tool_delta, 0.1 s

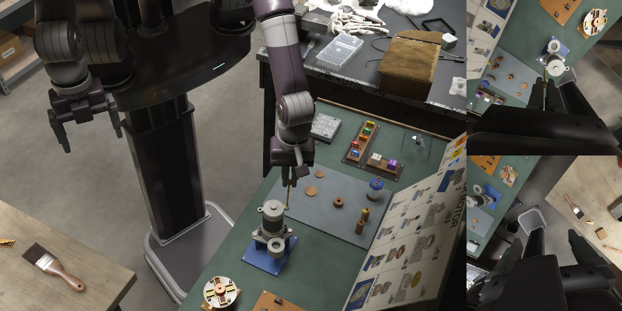R -308 645 666, 0 100 0, -93 0 -37, 94. L 103 842 707, 0 100 1, -100 0 5, 10. Base. Camera 1119, -3 73 68, 100 4 0

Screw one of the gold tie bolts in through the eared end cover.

R500500500 L500500504500500500496 B500500500
